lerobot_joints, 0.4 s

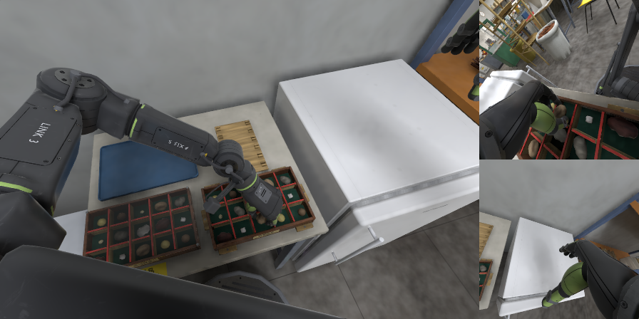R joints 95 58 -60 112 -104 98 -131, 471 -261 442, 0 0 -100, 100 0 0, 96, tips 15 -12 123, 21 106 124, 4 106 125, -13 107 122, -28 104 102. L joints 78 27 -118 106 -85 30 141, 313 -1 53, -1 1 -100, 30 96 1, 12, tips 15 -28 124, 15 -65 125, 6 -44 70, -10 -40 63, -21 -40 57. Torso joints 462. Base. Head 12 56. Camera 93 12 659, 54 11 -83, 20 -98 0
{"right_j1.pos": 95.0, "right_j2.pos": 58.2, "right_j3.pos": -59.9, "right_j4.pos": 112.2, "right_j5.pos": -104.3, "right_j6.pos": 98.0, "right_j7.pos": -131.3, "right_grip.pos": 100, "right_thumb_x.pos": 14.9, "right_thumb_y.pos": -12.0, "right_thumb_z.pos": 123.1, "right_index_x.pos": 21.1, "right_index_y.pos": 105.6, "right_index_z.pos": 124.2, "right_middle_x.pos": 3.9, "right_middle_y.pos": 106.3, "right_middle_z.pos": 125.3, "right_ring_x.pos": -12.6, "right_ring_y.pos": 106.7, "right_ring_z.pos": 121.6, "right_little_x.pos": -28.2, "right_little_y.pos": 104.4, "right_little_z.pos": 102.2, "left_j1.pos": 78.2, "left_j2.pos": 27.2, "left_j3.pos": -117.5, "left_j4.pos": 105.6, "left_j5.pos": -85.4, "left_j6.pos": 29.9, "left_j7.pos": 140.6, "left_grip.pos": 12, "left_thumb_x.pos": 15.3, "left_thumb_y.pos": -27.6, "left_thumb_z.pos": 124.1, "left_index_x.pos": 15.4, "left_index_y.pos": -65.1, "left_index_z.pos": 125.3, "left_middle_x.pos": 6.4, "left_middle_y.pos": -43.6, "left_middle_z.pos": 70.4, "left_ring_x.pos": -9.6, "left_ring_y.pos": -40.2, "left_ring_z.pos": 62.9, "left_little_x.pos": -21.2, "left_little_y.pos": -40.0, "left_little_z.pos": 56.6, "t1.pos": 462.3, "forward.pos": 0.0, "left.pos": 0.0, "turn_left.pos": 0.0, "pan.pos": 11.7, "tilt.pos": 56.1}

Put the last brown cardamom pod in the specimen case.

{"right_j1.pos": 95.0, "right_j2.pos": 58.3, "right_j3.pos": -59.9, "right_j4.pos": 112.3, "right_j5.pos": -104.3, "right_j6.pos": 97.9, "right_j7.pos": -131.3, "right_grip.pos": 100, "right_thumb_x.pos": 14.9, "right_thumb_y.pos": -12.0, "right_thumb_z.pos": 123.1, "right_index_x.pos": 21.1, "right_index_y.pos": 105.6, "right_index_z.pos": 124.3, "right_middle_x.pos": 3.9, "right_middle_y.pos": 106.3, "right_middle_z.pos": 125.3, "right_ring_x.pos": -12.6, "right_ring_y.pos": 106.7, "right_ring_z.pos": 121.6, "right_little_x.pos": -28.2, "right_little_y.pos": 104.3, "right_little_z.pos": 102.2, "left_j1.pos": 75.3, "left_j2.pos": 25.6, "left_j3.pos": -117.9, "left_j4.pos": 102.4, "left_j5.pos": -85.2, "left_j6.pos": 28.5, "left_j7.pos": 137.7, "left_grip.pos": 0, "left_thumb_x.pos": 15.3, "left_thumb_y.pos": -31.1, "left_thumb_z.pos": 123.5, "left_index_x.pos": 15.6, "left_index_y.pos": -62.6, "left_index_z.pos": 124.5, "left_middle_x.pos": 6.3, "left_middle_y.pos": -43.5, "left_middle_z.pos": 70.2, "left_ring_x.pos": -9.7, "left_ring_y.pos": -40.2, "left_ring_z.pos": 63.3, "left_little_x.pos": -20.9, "left_little_y.pos": -40.1, "left_little_z.pos": 56.5, "t1.pos": 462.6, "forward.pos": 0.1, "left.pos": 0.2, "turn_left.pos": 0.0, "pan.pos": 11.7, "tilt.pos": 56.1}
